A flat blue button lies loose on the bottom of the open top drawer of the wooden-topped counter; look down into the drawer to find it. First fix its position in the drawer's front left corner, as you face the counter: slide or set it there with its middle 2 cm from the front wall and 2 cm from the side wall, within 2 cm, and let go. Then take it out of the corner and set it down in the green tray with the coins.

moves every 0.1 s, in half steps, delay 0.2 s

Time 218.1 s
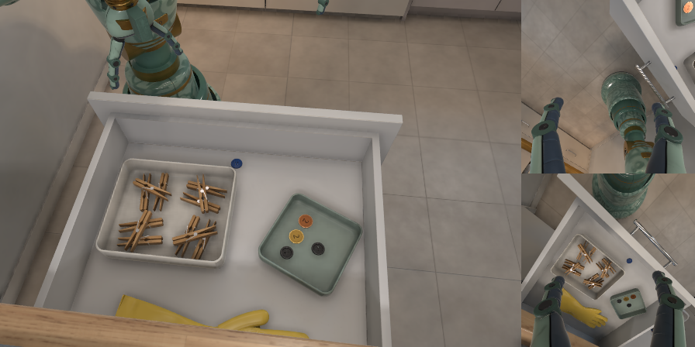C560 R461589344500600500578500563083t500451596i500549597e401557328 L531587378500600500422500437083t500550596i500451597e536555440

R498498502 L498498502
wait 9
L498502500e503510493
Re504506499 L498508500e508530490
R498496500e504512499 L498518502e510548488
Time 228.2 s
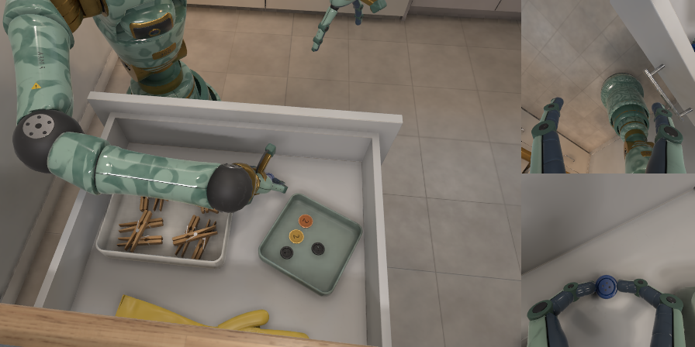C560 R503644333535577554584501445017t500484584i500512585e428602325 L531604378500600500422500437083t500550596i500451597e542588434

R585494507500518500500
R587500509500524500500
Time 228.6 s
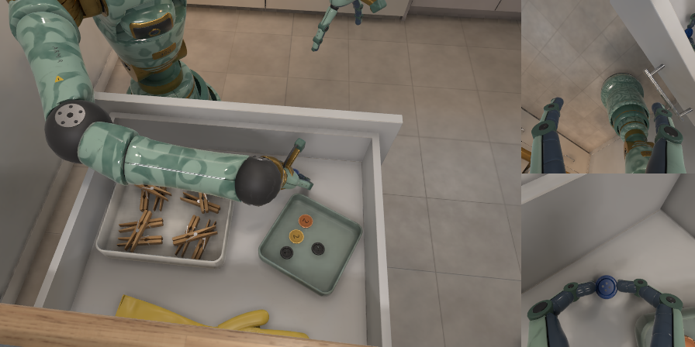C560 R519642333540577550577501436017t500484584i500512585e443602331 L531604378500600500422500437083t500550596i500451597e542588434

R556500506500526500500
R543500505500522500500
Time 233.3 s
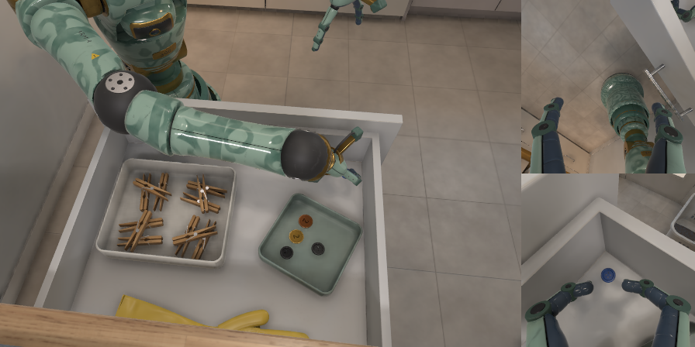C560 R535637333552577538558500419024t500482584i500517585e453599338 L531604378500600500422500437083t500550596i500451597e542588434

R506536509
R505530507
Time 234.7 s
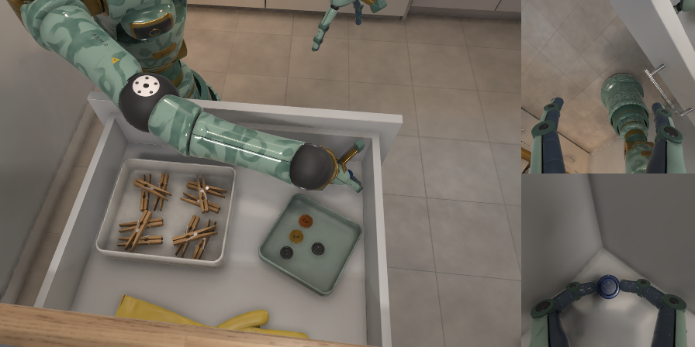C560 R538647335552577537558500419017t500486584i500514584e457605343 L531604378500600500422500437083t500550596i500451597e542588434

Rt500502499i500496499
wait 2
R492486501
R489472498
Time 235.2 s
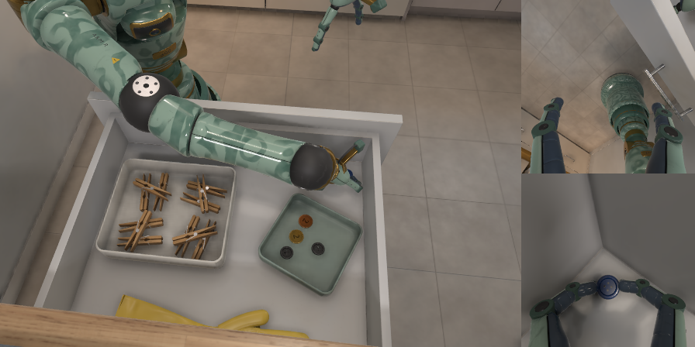C560 R538647335552577537558500419017t500485584i500514584e457605343 L531604378500600500422500437083t500550596i500451597e542588434

R484454493
R481442485500502500500
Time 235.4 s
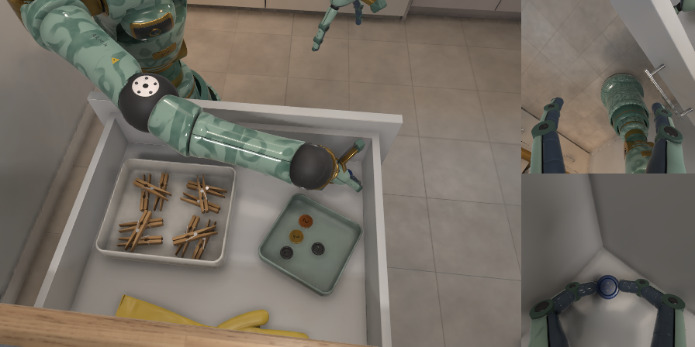C560 R538645335552577537558500419017t500485584i500513585e456603341 L531604378500600500422500437083t500550596i500451597e542588434

R477450461500516500500
R474468435500532498500
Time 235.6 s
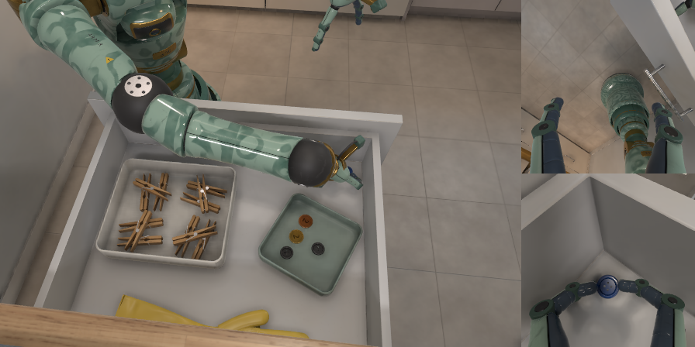C560 R537640334552577537558500419017t500485584i500513585e454600339 L531604378500600500422500437083t500550596i500451597e542588434

R475486417500542498500
R477496415500548500500
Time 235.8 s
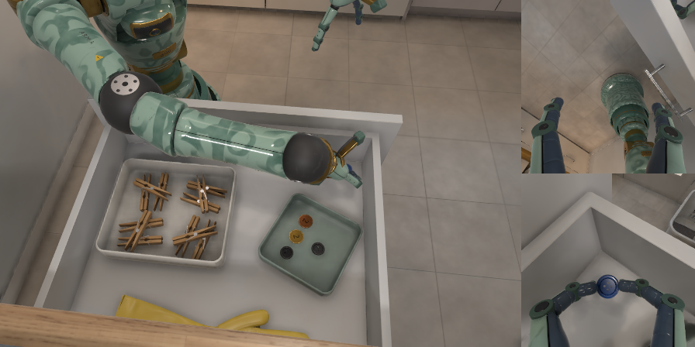C560 R535636328555577533552500414017t500485584i500513585e450598335 L531604378500600500422500437083t500550596i500451597e542588434

R482504430500550500500
R485508448500550500500e484490489
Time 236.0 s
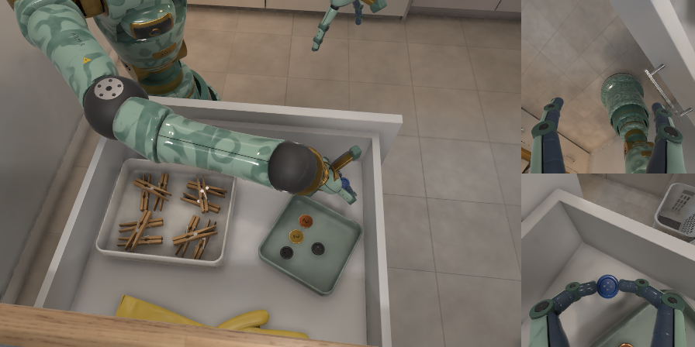C560 R532635319560577523537500407017t500485584i500513585e447598333 L531604378500600500422500438083t500550596i500451597e542588434

R486510458500550500500e486486492
R487508462500550500500e493486495
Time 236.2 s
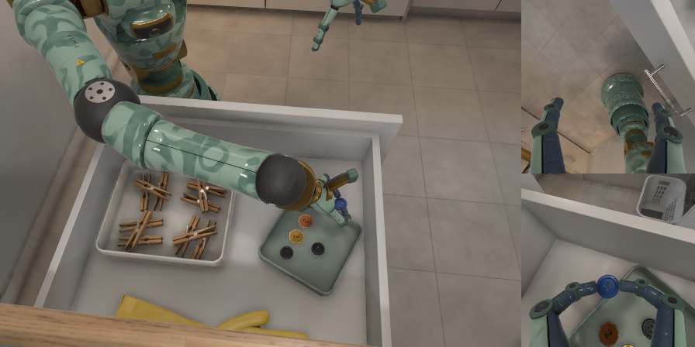C560 R531636311563577512519500402017t500485584i500513585e445597332 L531604378500600500422500437083t500550596i500451597e542588434

R489508463500548500500
R490508467500544500500
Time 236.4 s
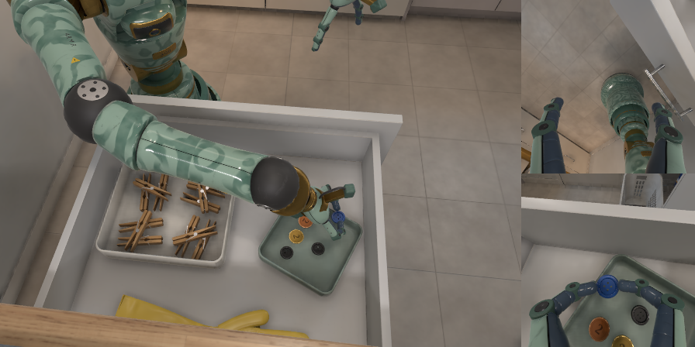C560 R529637307564577500500500400017t500485584i500513585e443595331 L531604378500600500422500437083t500550596i500451597e542588434

R491506473500538498500
R492506477500532498500
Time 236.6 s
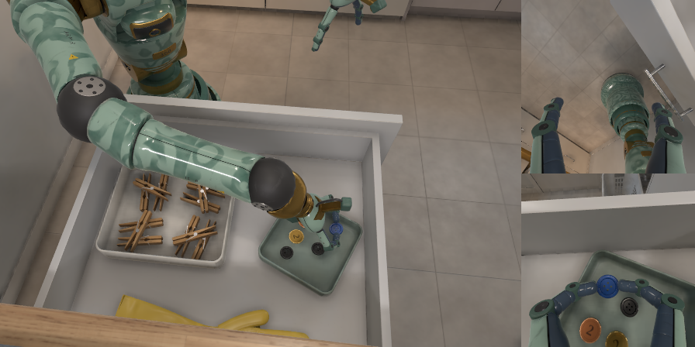C560 R529638302563577489482500402017t500485584i500513585e443593331 L531604378500600500422500437083t500550596i500451597e542588434

R493504483500524500500
R494502487500518500500
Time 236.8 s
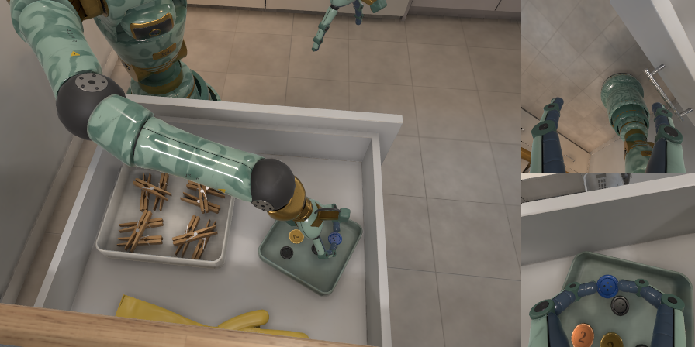C560 R528639299561576480469500405017t500485584i500513585e444592331 L531604378500600500422500437083t500550596i500451597e542588434

hold
R496498501
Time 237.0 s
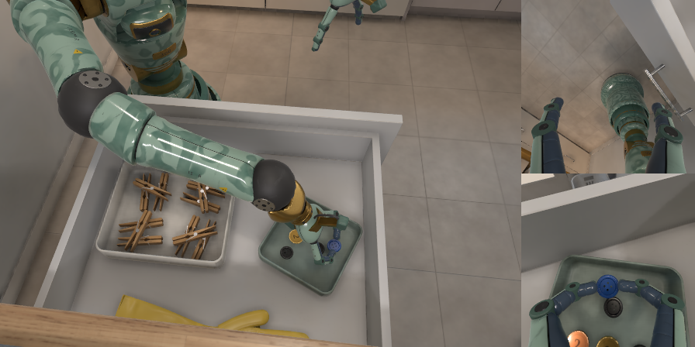C560 R528639297560576475462500408017t500485584i500513585e445592332 L531604378500600500422500437083t500550596i500451597e542588434

hold
hold
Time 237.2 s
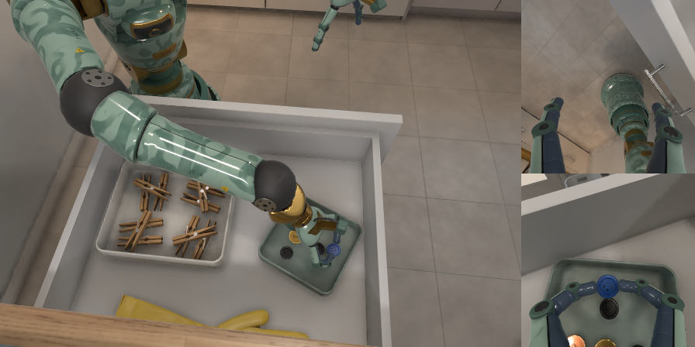C560 R527639296559576474459500409017t500485584i500513585e445592332 L531604378500600500422500437083t500550596i500451597e542588434

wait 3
R497500505
hold
hold
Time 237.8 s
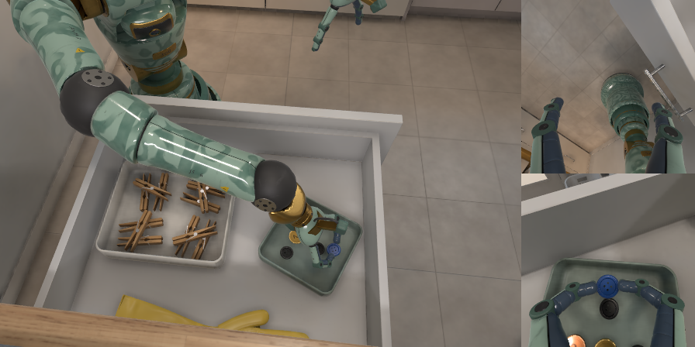C560 R527640296559576474460500409017t500485584i500513585e445592332 L531604378500600500422500437083t500550596i500451597e542588434

hold
R498506500500502500500
R502514500
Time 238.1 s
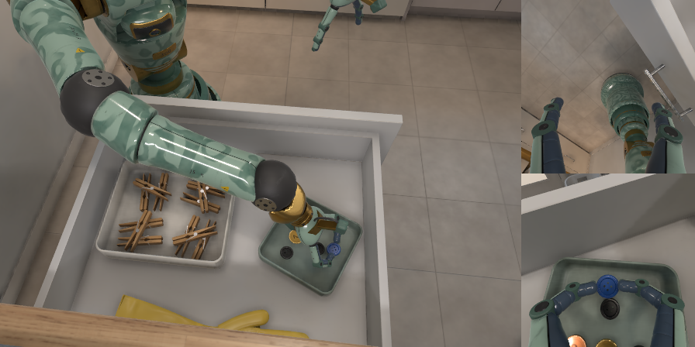C560 R528640297559576474460500409017t500485584i500513585e445592332 L531604378500600500422500437083t500550596i500451597e542588434

R502518500
R502520500500500502500
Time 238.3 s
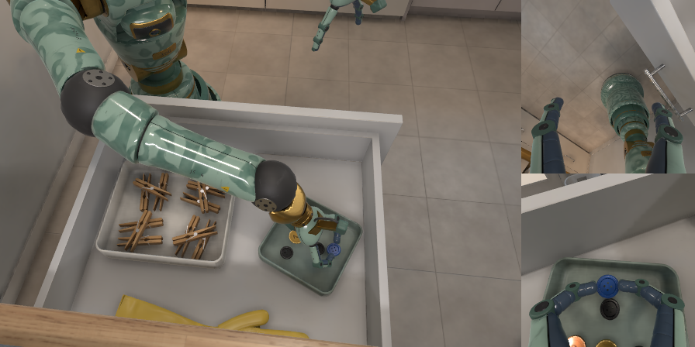C560 R528641296559577474459500409017t500485584i500513585e446594332 L531604378500600500422500437083t500550596i500451597e542588434

R500516500
R498512500
